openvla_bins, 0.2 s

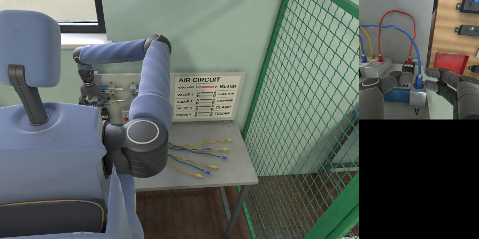R -504 -79 1609, -6 65 75, -99 5 -12, 23, tips 0 -23 159, 15 22 160, -15 22 160. Base. Camera 1289, 5 -74 -68

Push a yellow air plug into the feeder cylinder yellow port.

130 124 114 128 128 128 38 128 128 128 128 128 128 128 128 128 128 128 128
